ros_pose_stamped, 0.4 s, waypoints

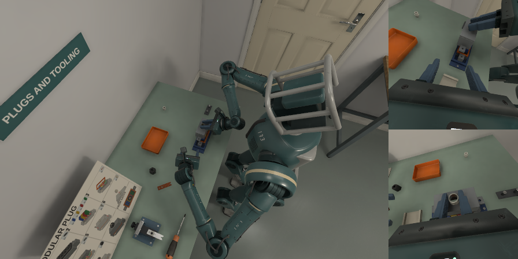R 389 -67 130, 82 -4 -58, -4 -100 1, 24. L 404 107 123, 14 -81 -58, -98 -17 1, 63. Base. Camera 257 521 1096, 15 -48 -86, -94 -33 2
right_pose: {position: {x: 0.3893, y: -0.0672, z: 0.1298}, orientation: {x: 0.888, y: -0.015, z: 0.460, w: 0.013}}
right_gripper: {position: 0.0242}
left_pose: {position: {x: 0.4040, y: 0.1071, z: 0.1233}, orientation: {x: 0.682, y: -0.569, z: 0.350, w: 0.299}}
left_gripper: {position: 0.0629}
base: {forward: 0.0000, left: 0.0000, turn_left: 0.000}

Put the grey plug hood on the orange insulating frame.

right_pose: {position: {x: 0.3791, y: -0.0606, z: 0.1115}, orientation: {x: 0.886, y: -0.016, z: 0.464, w: 0.011}}
right_gripper: {position: 0.0000}
left_pose: {position: {x: 0.4038, y: 0.1069, z: 0.1243}, orientation: {x: 0.681, y: -0.569, z: 0.350, w: 0.299}}
base: {forward: 0.0000, left: 0.0001, turn_left: 0.000}
